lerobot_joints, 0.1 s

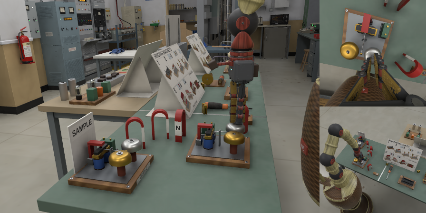R joints 4 0 43 118 0 18 166, 386 -26 99, 0 0 -100, 18 -98 0, 9. Torso joints 319. Base. Camera 444 798 400, 21 -93 -31, -98 -20 -5
{"j1.pos": 4.3, "j2.pos": 0.0, "j3.pos": 43.5, "j4.pos": 118.5, "j5.pos": -0.5, "j6.pos": 17.6, "j7.pos": 165.6, "grip.pos": 7, "t1.pos": 318.9, "forward.pos": 0.0, "left.pos": 0.0, "turn_left.pos": 0.0}

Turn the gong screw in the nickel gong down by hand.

{"j1.pos": 4.3, "j2.pos": -0.1, "j3.pos": 43.5, "j4.pos": 118.5, "j5.pos": -0.5, "j6.pos": 17.7, "j7.pos": 165.7, "grip.pos": 17, "t1.pos": 318.9, "forward.pos": 0.1, "left.pos": 0.2, "turn_left.pos": 0.0}
